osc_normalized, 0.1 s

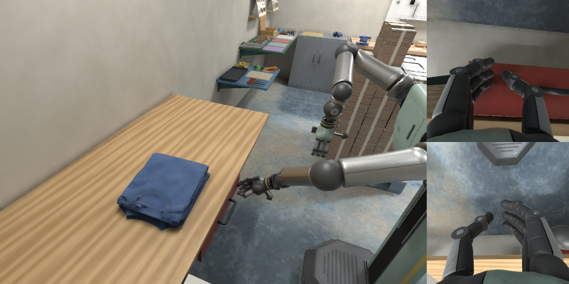R 386 -85 953, 0 -1 -100, -3 100 -1, 15, tips 0 -17 145, 23 15 147, 0 15 147, -23 15 147. L 694 120 751, 79 -1 -61, 0 100 -1, 13, tips 0 16 145, 23 -15 147, 0 -15 146, -23 -15 147. Base. Camera 509 1009 1635, 30 -78 -55, -92 -38 3

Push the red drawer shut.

[0.000, 0.000, 0.000, 0.000, 0.000, 0.000, 0.77, 0.000, 0.000, 0.000, 0.000, 0.000, 0.000, 0.000, 0.000, 0.000, 0.000, 0.000, 0.000, 0.017, -0.001, -0.001, 0.000, 0.000, 0.000, 0.78, 0.000, 0.000, 0.000, 0.000, 0.000, 0.000, 0.000, 0.000, 0.000, 0.000, 0.000, 0.000, 0.000, 0.000, 0.000]
